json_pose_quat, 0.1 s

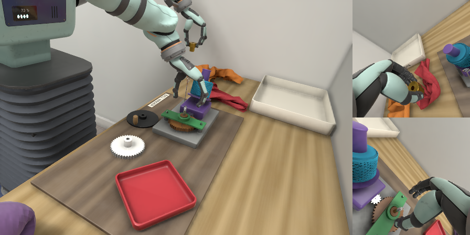R 595 68 879, -1 0 -100, 100 4 -1, 59, tips 12 4 104, 18 75 106, 4 75 105. L 493 301 972, 0 0 -100, -90 -43 0, 21, tips 14 -21 105, 18 -54 105, 3 -55 105. Base. Camera 791 -439 1141, -34 78 -52, 88 46 11
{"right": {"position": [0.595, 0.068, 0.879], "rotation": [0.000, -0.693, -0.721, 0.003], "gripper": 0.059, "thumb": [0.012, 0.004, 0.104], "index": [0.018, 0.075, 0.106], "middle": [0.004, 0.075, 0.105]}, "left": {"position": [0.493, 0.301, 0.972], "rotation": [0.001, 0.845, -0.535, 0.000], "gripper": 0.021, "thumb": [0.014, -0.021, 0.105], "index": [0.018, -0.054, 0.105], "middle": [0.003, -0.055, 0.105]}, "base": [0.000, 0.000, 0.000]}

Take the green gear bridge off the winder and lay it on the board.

{"right": {"rotation": [-0.001, -0.693, -0.721, 0.001], "thumb": [0.013, 0.003, 0.105], "index": [0.018, 0.076, 0.106]}, "left": {"gripper": 0.006, "thumb": [0.015, -0.035, 0.102], "index": [0.017, -0.045, 0.102], "middle": [0.003, -0.050, 0.104]}}
